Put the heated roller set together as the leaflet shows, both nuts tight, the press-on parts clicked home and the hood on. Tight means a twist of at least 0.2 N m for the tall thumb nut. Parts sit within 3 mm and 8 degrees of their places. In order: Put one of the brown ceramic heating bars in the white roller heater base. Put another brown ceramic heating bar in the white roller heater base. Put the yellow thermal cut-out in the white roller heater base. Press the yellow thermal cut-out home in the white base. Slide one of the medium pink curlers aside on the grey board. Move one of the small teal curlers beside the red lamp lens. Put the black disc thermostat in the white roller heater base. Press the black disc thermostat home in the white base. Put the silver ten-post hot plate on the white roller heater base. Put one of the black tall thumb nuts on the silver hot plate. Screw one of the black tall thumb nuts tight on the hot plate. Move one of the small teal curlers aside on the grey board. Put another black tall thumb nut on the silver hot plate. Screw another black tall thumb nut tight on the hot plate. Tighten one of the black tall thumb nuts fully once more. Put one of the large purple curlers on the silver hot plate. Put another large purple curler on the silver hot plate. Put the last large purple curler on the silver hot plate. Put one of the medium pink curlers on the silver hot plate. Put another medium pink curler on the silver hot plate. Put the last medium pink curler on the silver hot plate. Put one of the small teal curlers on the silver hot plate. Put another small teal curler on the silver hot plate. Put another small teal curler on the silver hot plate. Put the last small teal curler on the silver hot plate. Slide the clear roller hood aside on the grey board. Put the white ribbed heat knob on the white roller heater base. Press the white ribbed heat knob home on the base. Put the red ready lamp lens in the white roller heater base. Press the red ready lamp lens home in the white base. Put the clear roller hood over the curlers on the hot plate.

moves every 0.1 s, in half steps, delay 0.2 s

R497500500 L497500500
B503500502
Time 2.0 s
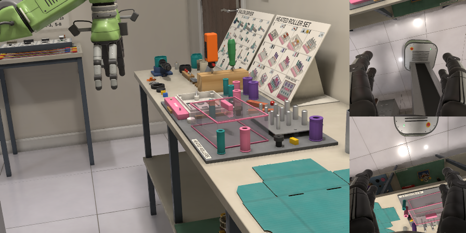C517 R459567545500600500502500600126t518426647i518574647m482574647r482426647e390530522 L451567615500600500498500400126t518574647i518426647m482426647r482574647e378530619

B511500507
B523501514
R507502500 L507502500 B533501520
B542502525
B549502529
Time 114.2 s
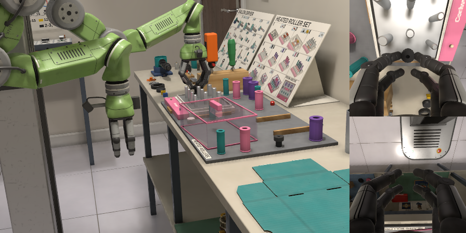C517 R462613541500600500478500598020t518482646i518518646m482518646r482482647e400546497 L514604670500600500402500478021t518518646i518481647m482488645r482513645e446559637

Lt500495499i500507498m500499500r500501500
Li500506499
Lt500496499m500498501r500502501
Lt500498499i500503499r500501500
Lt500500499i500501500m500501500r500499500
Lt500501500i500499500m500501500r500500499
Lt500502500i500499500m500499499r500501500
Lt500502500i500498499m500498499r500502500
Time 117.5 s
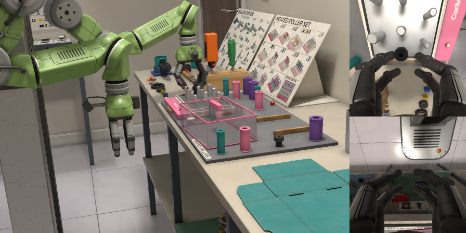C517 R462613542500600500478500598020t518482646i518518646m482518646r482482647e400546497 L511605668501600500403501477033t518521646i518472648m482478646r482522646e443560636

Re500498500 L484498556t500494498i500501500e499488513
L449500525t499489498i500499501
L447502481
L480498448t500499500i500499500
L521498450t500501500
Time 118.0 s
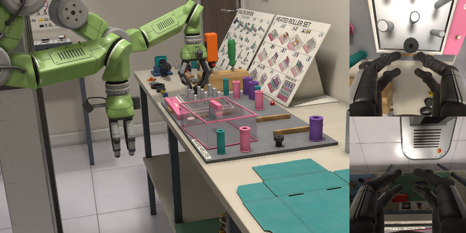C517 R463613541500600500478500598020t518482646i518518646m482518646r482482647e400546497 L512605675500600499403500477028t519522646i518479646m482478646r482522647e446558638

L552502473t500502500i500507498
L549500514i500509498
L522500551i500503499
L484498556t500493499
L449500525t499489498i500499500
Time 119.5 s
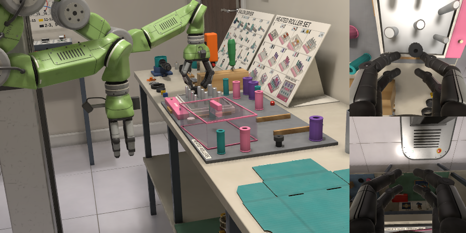C517 R462613541500600500478500598020t518482646i518518646m482518646r482482647e400546497 L514605675500600500403500477029t518523647i518479646m482478646r482522647e446559639

L521498450t500501500
L552502473
L547500513i500509498
L513500545i500503499
L492498550t500494499i500501500
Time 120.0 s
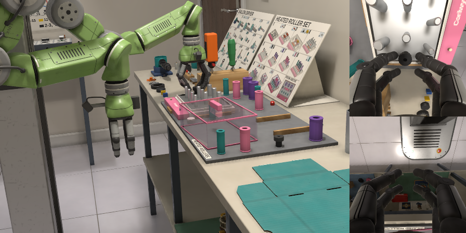C517 R462613541500600500478500598020t518482646i518518646m482518646r482482647e400546497 L516605668500600500403500477032t518524647i518476647m482478646r482522647e448559638

L495500531t500490498
Lt500494499
Lt500499500
hold
Lt500502500
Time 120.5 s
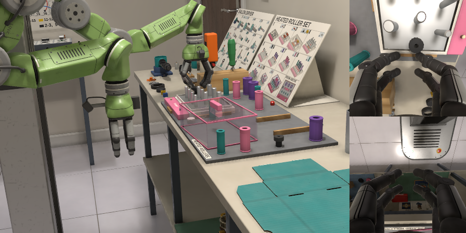C517 R462613542500600500478500598020t518482646i518518646m482518646r482482647e400546497 L516605676500600500403500477026t519520646i518478646m482478646r482522647e449559640

Lt500501500
L499500498
hold
hold
hold
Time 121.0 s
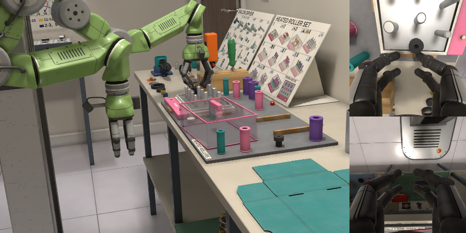C517 R462613541500600500478500598020t518482646i518518646m482518646r482482647e400546497 L516605675500600500403500477028t519522646i518478646m482478646r482522647e449559640

L470498492
Re500502500 L446498483e452498478
L465498461
L503498446
L540502459
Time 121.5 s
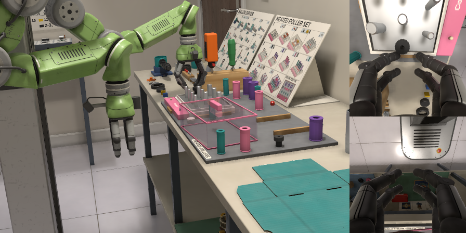C517 R462613541500600500478500598020t518482646i518518646m482518646r482482647e400546497 L509605672501600501403501477034t519522646i518472648m482478646r482522647e442559636

L555502495i500513497
L537498535
L503498555i500501500
L463498541t499493499
L442500505t499490499
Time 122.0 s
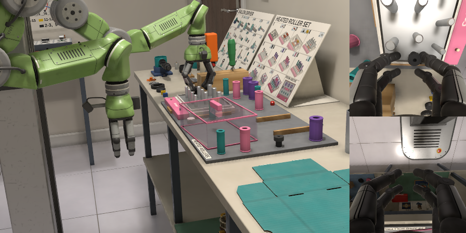C517 R462613541500600501478499598020t518482646i518518646m482518646r482482647e400546497 L516605672500600500403499477034t519529648i518479646m482478646r482522647e449558639

L463500465t500497499
L502498444
L537502459t500501500
L553500494i500511498
L537498535
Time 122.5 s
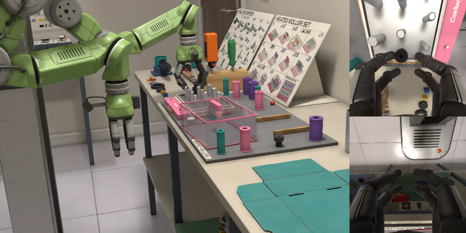C517 R462613542500600500478500598020t518482646i518518646m482518646r482482647e400546497 L511605667501600500403501477034t519521646i518471648m482478646r482522647e442559635

L503500555i500501500
L464500543
L442500505t499491498
L462500464t500497499
L501498443t500499500
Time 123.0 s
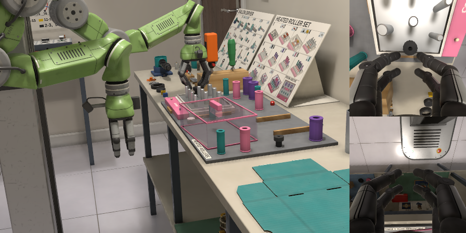C517 R463613542500600500478500598020t518482646i518518646m482518646r482482647e400546497 L510605674500600500403500477027t518522647i518478647m482478646r482522647e444559637

L537500459t500501500
L555500495i500512497
L537500535i500506498
L502500558i500501500
L463498544t499492499
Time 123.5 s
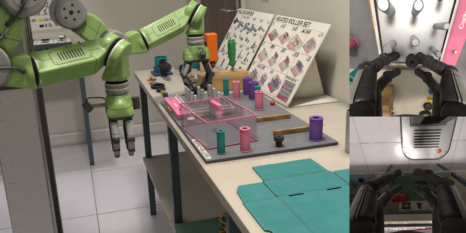C517 R462613541500600500478499598020t518482646i518518646m482518646r482482647e400546497 L517605669500600499403499477034t519529648i518479646m482478646r482522647e449559638

L442500505t499490498
L462502464t500497499
Re500502500 L501498443e484496482
L537500456t500501501
L554500493i500511498
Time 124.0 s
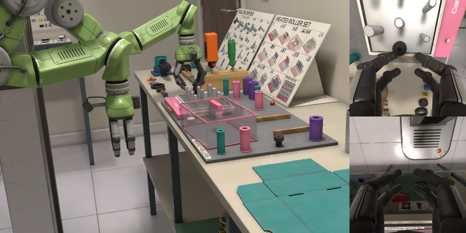C517 R462613542500600500478500598020t518482646i518518646m482518646r482482647e400546497 L510605669501600500403501477036t518521646i518469648m482478646r482522647e442559635

L536500536
L502500558i500502500
L464498543t499493498i500499500
L442498505t499491498i500499500
L462502464t500497499
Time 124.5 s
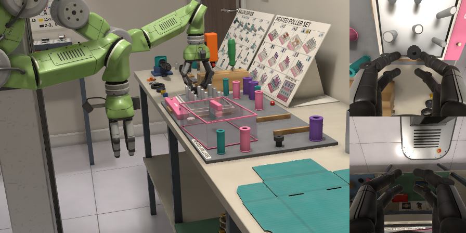C517 R462613541500600501478499598020t518482646i518518646m482518646r482482647e400546497 L515605674500600500403500477031t519526648i518479647m482478646r482522647e449558639

L501498443t501500500
L537502456t500501500
L554502493t500501500i500511497
L536498536i500506499
L502498558i500501500
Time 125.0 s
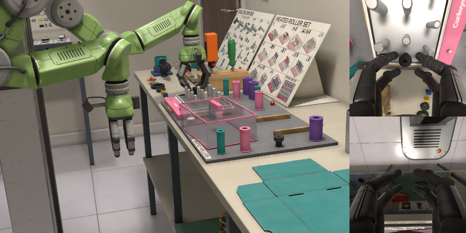C517 R462613541500600500478500598020t518482646i518518646m482518646r482482647e400546497 L514605667500600500403500477030t518522647i518476647m482478646r482522647e444559636

L464498543t499493499
L442500502t499490498
L462500464t500497499
L500498446
L537502459t500501500
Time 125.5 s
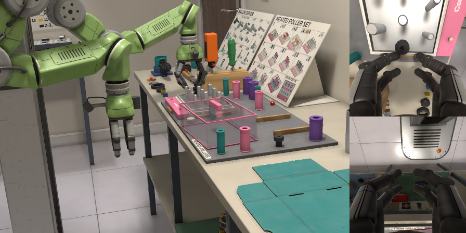C517 R462613542500600500478500598020t518482646i518518646m482518646r482482647e400546497 L509605672501600500403501477033t518521646i518472648m482478646r482522647e442560636

L554502493i500512498
L532500531i500506499
L497500551i500502499
L490498544i500499500
Lt499491498
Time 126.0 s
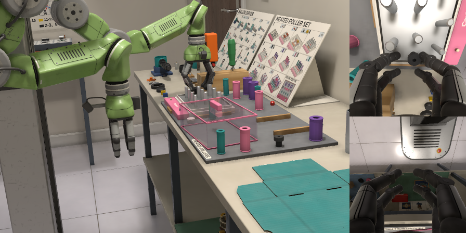C517 R463613541500600501478499598020t518482646i518518646m482518646r482482647e400546497 L516605670499600499403499477034t519529648i518479647m482478646r482522647e449559638

Lt500494499
Lt500496499
L499498498
hold
L485500496t500497500
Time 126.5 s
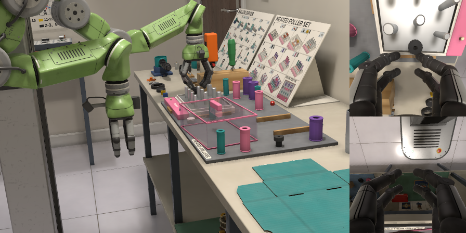C517 R462613541500600500478500598020t518482646i518518646m482518646r482482647e400546497 L515605674500600500403500478027t518522646i518478647m482478646r482522647e449559639

L459502490
L458502476t501500500
L484500457t500502500
Re500502500 L518500460t500503500e505492494
L543502481i500511498
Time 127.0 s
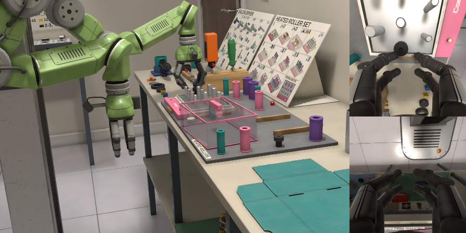C517 R462613542500600500478500598020t518482646i518518646m482518646r482482647e400546497 L510605670501600500403501477035t519520646i518468648m482478646r482522647e442560636

L545500514i500510498
L524498544i500504499
L487498544i500501500
L454500518t499490498i500499500
L451502483
